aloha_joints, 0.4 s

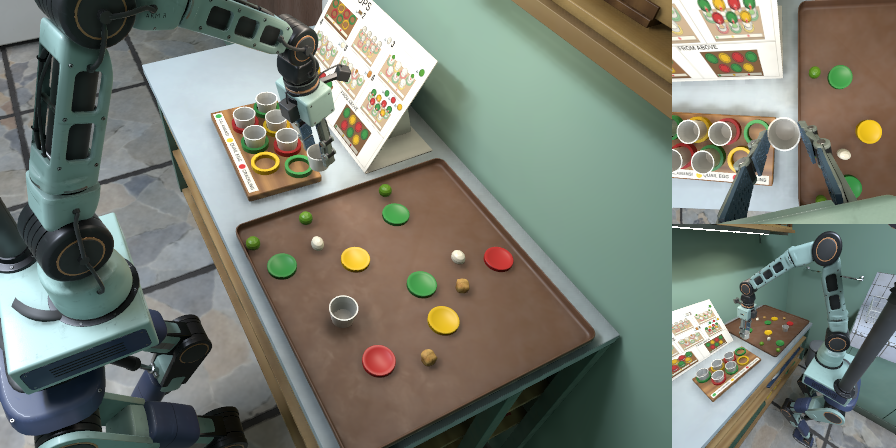R joints -14 17 1 108 -1 43 1, 517 129 134, 21 5 -98, 26 -97 1, 50. Torso joints 289. Base. Camera 135 -652 918, 31 57 -76, 89 -45 4
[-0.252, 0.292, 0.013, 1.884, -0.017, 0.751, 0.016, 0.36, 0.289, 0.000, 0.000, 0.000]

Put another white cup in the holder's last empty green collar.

[-0.358, 0.315, 0.037, 1.865, -0.050, 0.751, 0.159, 0.32, 0.289, 0.000, 0.000, 0.000]
